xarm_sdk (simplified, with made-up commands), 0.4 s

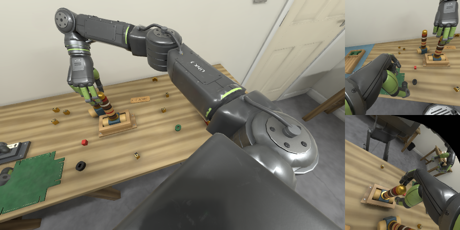R 516 -70 206, -1 1 -100, -83 56 1, 42, tips 15 18 124, 23 75 125, 6 75 125, -10 41 66, -21 39 60. L 403 175 236, 0 -39 -92, -100 1 -1, 29, tips 16 -16 107, 16 -77 108, 6 -44 74, -10 -40 66, -21 -39 59. Base. Head -41 53. Camera 79 -47 549, 45 -40 -80, -66 -75 0
right.set_servo_cartesian([515.5, -70.2, 206.1, 179.2, 0.3, -124.4])
right.set_gripper_position(376)
right.move_thumb(15.2, 17.7, 124.4)
right.move_index(23.4, 75.1, 125.1)
right.move_middle(6.2, 75.2, 125.4)
right.move_ring(-10.0, 40.6, 65.9)
right.move_little(-21.1, 39.2, 59.5)
left.set_servo_cartesian([402.9, 175.3, 235.7, -179.6, -23.2, -90.5])
left.set_gripper_position(260)
left.move_thumb(15.9, -16.2, 106.8)
left.move_index(16.1, -77.5, 107.8)
left.move_middle(6.3, -43.8, 73.7)
left.move_ring(-9.6, -40.0, 65.6)
left.move_little(-21.0, -39.2, 59.4)
base.move(0.0, 0.0, 0.0)
head.move(-41.5, 53.4)

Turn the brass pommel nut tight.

right.set_servo_cartesian([515.8, -71.9, 206.3, 179.6, 0.1, -119.9])
right.set_gripper_position(378)
right.move_thumb(15.4, 17.8, 124.4)
right.move_middle(5.7, 75.0, 125.6)
right.move_ring(-10.1, 40.4, 65.0)
right.move_little(-21.5, 39.3, 58.9)
left.set_servo_cartesian([402.7, 174.4, 236.0, -179.6, -23.2, -90.5])
left.set_gripper_position(262)
left.move_thumb(15.1, -16.1, 107.4)
left.move_index(16.2, -78.2, 107.7)
left.move_middle(6.4, -43.8, 73.8)
left.move_ring(-10.4, -39.8, 66.2)
left.move_little(-20.7, -39.1, 59.5)
base.move(0.0, 0.2, 0.0)
